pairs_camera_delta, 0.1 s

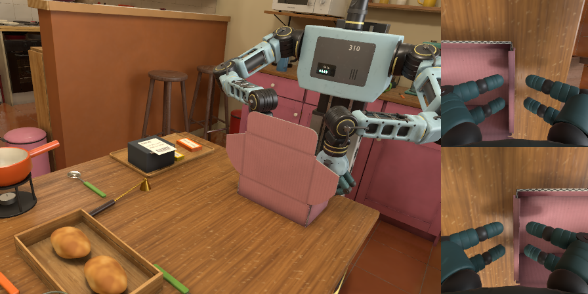R 120 56 1035, -2 87 50, 78 32 -53, 26, tips 19 -21 109, 19 22 109, -19 21 109, -19 -21 109. L 301 130 908, -1 87 48, 78 31 -54, 26, tips 19 21 109, 19 -21 109, -19 -21 109, -19 21 109. Base. Camera 521, 10 -91 -39

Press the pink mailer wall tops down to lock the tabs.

R: position x=-14 y=+1 z=+2 rotation rx=-6.1 ry=-2.3 rz=+3.8 grip=-1 thumb thumb_x=+0 thumb_y=+0 thumb_z=+0 index index_x=+0 index_y=+0 index_z=+0 middle middle_x=+0 middle_y=+0 middle_z=+0 ring ring_x=+0 ring_y=+0 ring_z=+0 | L: position x=+4 y=+9 z=-10 rotation rx=-5.8 ry=-2.4 rz=+4.2 grip=-1 thumb thumb_x=+0 thumb_y=+0 thumb_z=+0 index index_x=+0 index_y=+0 index_z=+0 middle middle_x=+0 middle_y=+0 middle_z=+0 ring ring_x=+0 ring_y=+1 ring_z=-1 | base forward=+0 left=+0 turn_left=+0.0
